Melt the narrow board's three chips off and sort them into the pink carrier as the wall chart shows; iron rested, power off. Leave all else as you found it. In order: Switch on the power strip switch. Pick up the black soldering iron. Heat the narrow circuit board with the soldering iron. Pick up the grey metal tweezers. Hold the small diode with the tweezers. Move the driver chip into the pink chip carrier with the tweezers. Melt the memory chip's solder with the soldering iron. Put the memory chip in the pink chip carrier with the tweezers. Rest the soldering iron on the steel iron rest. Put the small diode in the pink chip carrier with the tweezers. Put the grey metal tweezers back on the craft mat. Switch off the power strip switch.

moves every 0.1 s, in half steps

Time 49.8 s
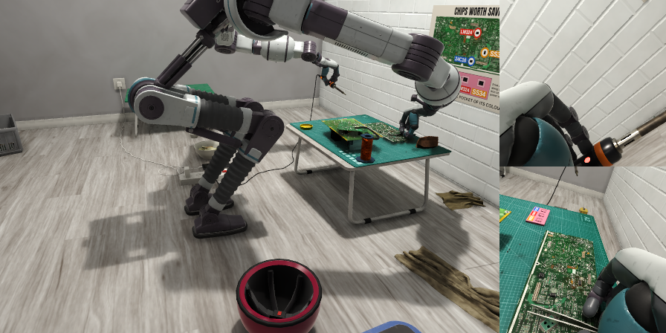C524 R668639649474596503504498600008t524538633i526579635m509554593e622542541 L612608799513593535410526465017t522462654i532424653m505424652e467547777

R533502502501496511500e505510545
R532508499501496509500
R529512501500496508500
R527516500499496510500
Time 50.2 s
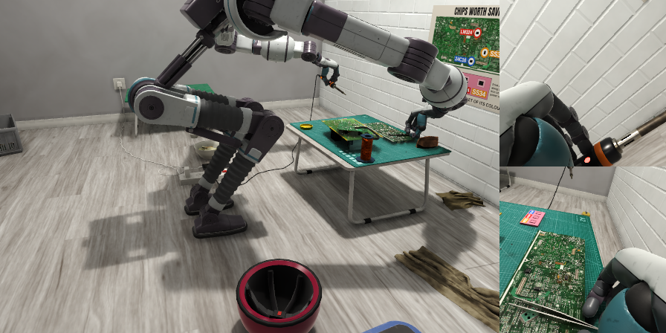C524 R674640649467594503501497600008t524538633i526579635m509554593e622545551 L612608799513593535410526465017t522462654i532424653m505424652e467547777

R525514501500496508500
R513512500501498504500
R504506499t500500501
hold
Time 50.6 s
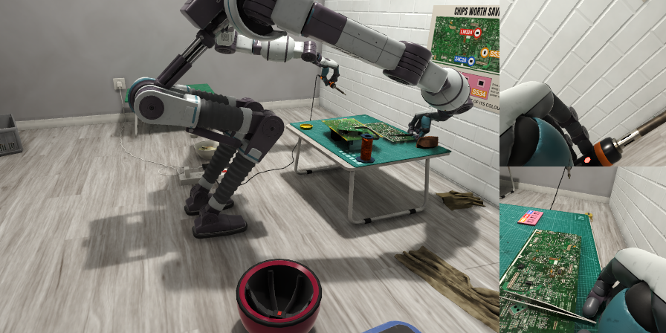C524 R677642649462593503499496600008t524538633i526579635m509554593e622548558 L612608799513593535410526465017t522462654i532424653m505424652e467547777

hold
hold
Rt500501500i500498500
Rt500505500i501495500
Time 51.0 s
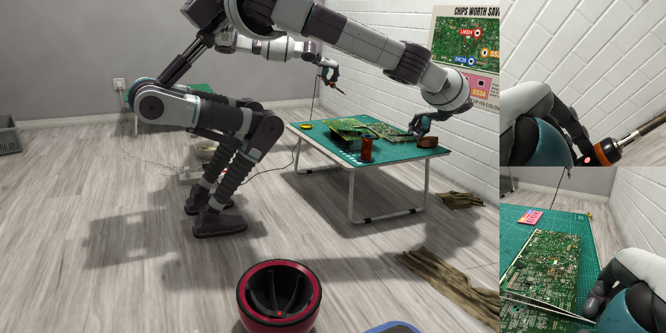C524 R677642649463593503499497600007t524539633i526578635m509554593e622548558 L612608799513593535410526465017t522462654i532424653m505424652e467547777

hold
Ri501495500
Rt500503500i500495500
Ri500495500
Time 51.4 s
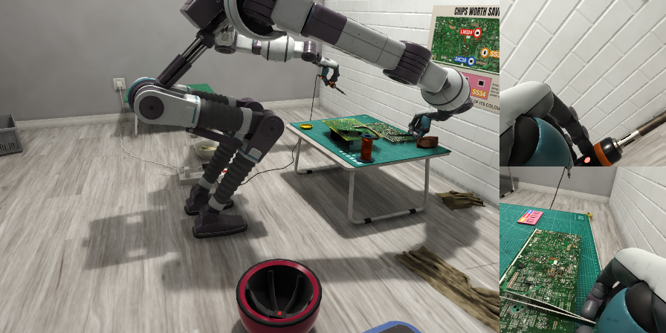C524 R677642649463593503499497600000t524543633i527572635m509554593e622548558 L612608799513593535410526465017t522462654i532424653m505424652e467547777

Rt500503500i500495500
Rt500504500i501495500
Rt500504500
Rt500500499i500499500
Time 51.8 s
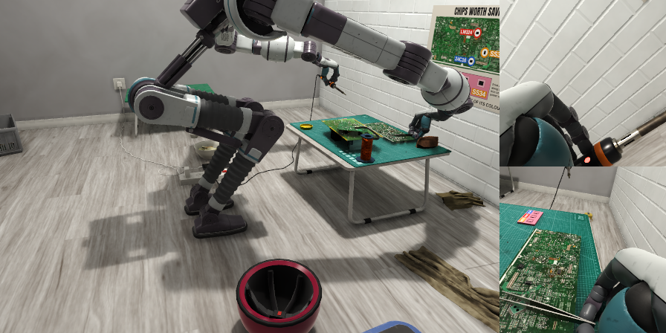C524 R677642649463593503499497600000t524547634i528567636m509554593e622548558 L612608799513593535410526465017t522462654i532424653m505424652e467547777

Rt500502498i500497498m500500499
Rt501505496i501494496m500500496
Rt501508496i501493495
Rm500500496
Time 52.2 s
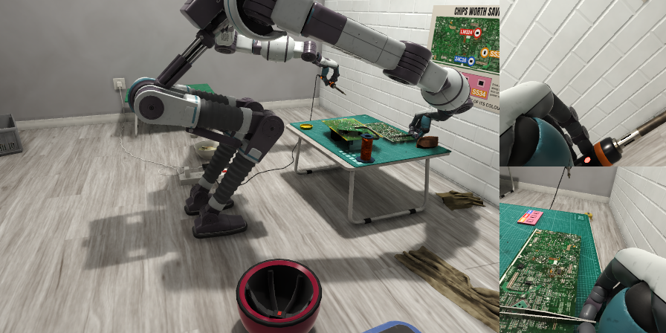C524 R677642649463593503499497600000t524547632i528566634m509554589e622548558 L612608799513593535410526465017t522462654i532424653m505424652e467547777

Ri501494497m500500496
Rm500500496
Rm500500496
Rm500500496
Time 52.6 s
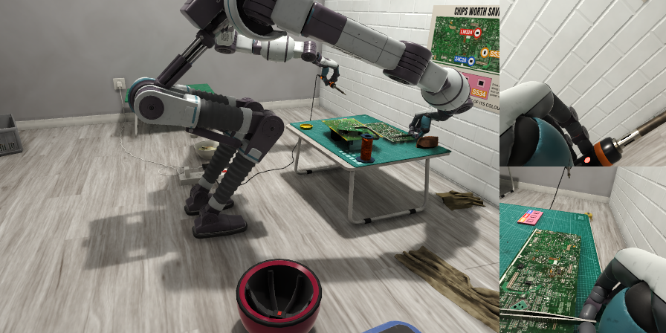C524 R677642649463593503499497600000t524548632i528566634m509554585e622548558 L612608799513593535410526465017t522462654i532424653m505424652e467547777

hold
Rm500500496
hold
Rt501505498m500501497
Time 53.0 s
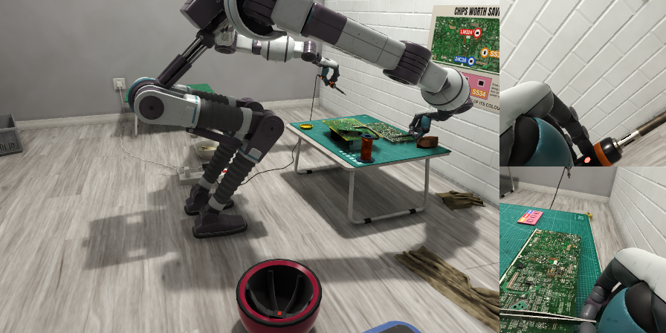C524 R677642649463593503499497600000t524548632i528566635m509554580e622548558 L612608799513593535410526465017t522462654i532424653m505424652e467547777

Rt501504499i500496499
Rt501502499i500497499m500501499
Rt501502500i500498500m500501500
Rt501501500i500499499m500500502
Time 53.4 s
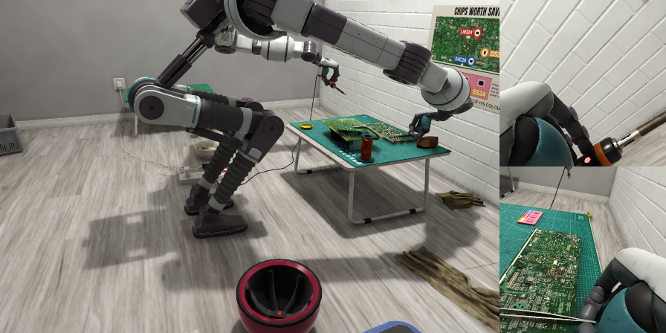C524 R677642649463593503499497600000t524547633i528566635m509555579e622548558 L612608799513593535410526465017t522462654i532424653m505424652e467547777

Rm500499504
Ri500499499m500499505
Rt501501500m500499505
Ri500499500m500500504
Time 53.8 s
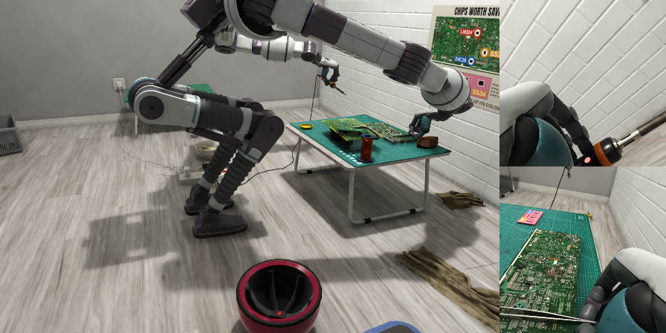C524 R677642649463593503499497600000t524547633i528566635m509554584e622548558 L612608799513593535410526465017t522462654i532424653m505424652e467547777

Rm500500504
hold
Rt500501499i500499499m500500503
R500494500
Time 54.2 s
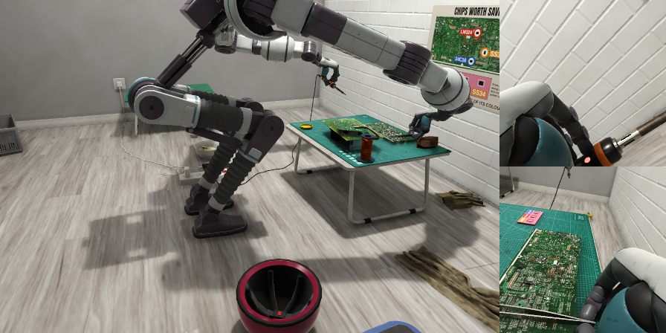C524 R677642649463593503499497600000t524546633i527567636m509554588e622548558 L612608799513593535410526465017t522462654i532424653m505424652e467547777

R498488499
R498478499m500500501
R498474499
R496468499
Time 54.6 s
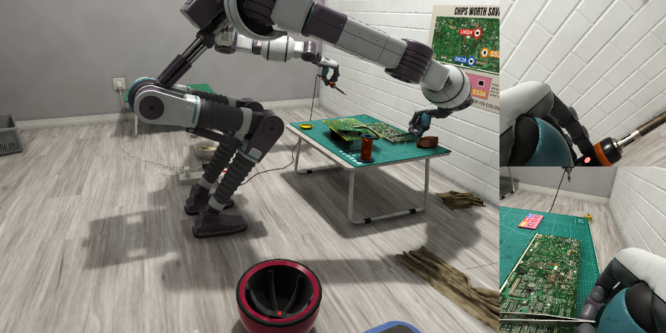C524 R677638649463593503499497600000t524546633i528567635m509554589e623546555 L612608799513593535410526465017t522462654i532424653m505424652e467547777

R492464498m500500501e508476475
R490464497e508474475
R489466496e506478475
R487472496e503486476
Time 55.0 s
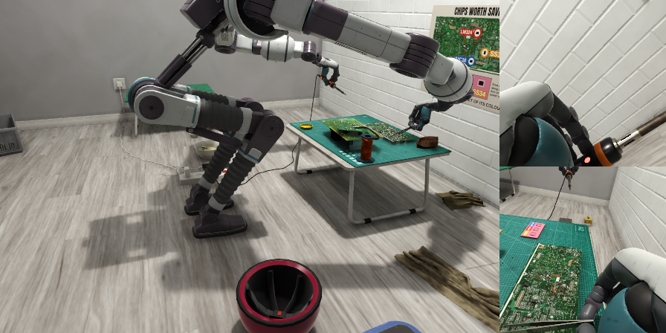C524 R675631649463593503499497600000t524546633i528567635m509554590e624541550 L612608799513593535410526465017t522462654i532424653m505424652e467547777

R488476498e502486480
R492482498
R494488500
R498498499499500502500
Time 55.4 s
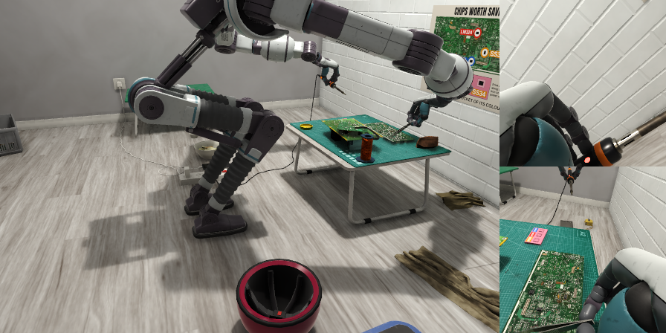C524 R673627649463593503500497600000t524546633i528567635m509554590e624539546 L612608799513593535410526465017t522462654i532424653m505424652e467547777

R502504501
hold
hold
hold
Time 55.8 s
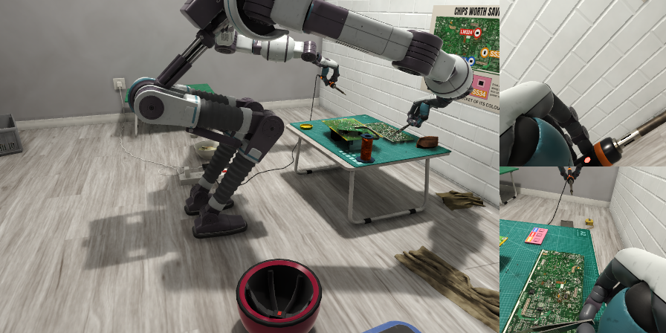C524 R673628649462593503499497600000t524546633i528567635m509554590e624539547 L612608799513593535410526465017t522462654i532424653m505424652e467547777

hold
Rt501504499i501496498m500500499
Rt501507497i501493496m500500496
R500498500t501508497i501492496
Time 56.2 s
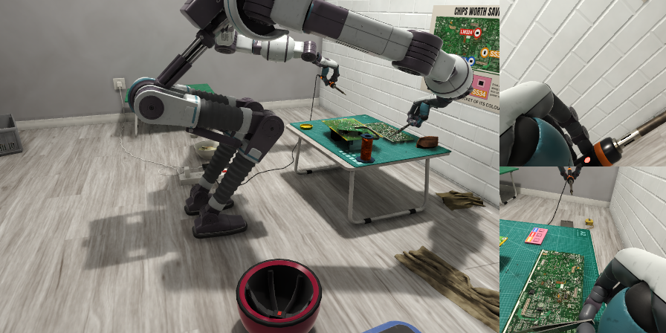C524 R673628649462593503499497600000t524547633i528566635m509554589e624539547 L612608799513593535410526465017t522462654i532424653m505424652e467547777

R501486498500502500500m500500496
R501476498500506500500m500500496
R499478491500516500500m500500496
R497490484500530500500m500500496
